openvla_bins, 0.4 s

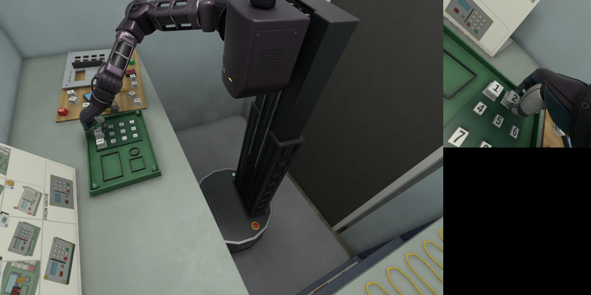R -455 -60 781, -7 63 77, -91 27 -31, 11, tips 13 23 104, 13 55 105, 6 38 53, -8 35 48, -18 35 43. Base. Camera 1501, 7 -64 -77

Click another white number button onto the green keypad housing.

128 129 131 128 129 129 0 128 128 128 128 128 128 128 128 128 128 128 128 128 128 128 128 128 128
